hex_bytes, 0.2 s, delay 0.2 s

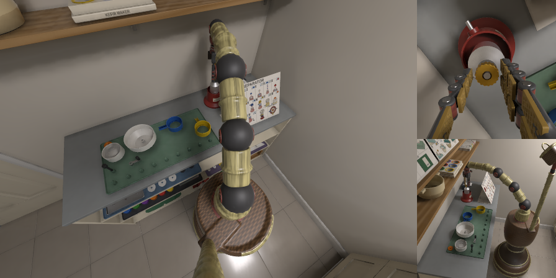R 45 594 874, 0 100 0, -2 0 -100, 42. Base. Camera 817, 0 85 53, 100 0 0

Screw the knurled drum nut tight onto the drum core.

800800800800800800D94800800800
